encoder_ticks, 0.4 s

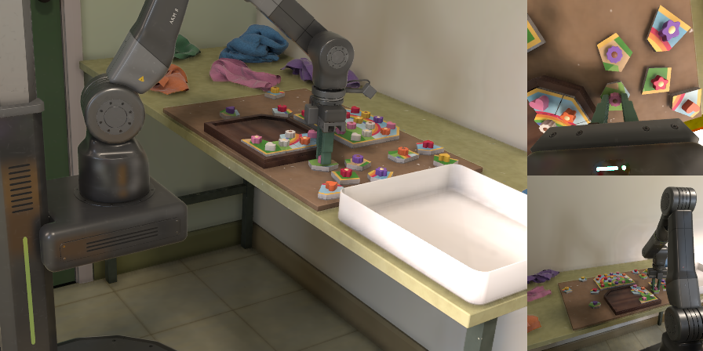R joints 17 33 97 0 50 3, 459 -187 39, 0 0 -100, -33 -94 0, 22. Torso joints 366. Base. Camera -519 -1417 632, 52 77 -38, 84 -54 4
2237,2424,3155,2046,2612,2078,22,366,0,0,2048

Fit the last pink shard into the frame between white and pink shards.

2200,2347,3154,2047,2692,1813,12,366,0,0,2048
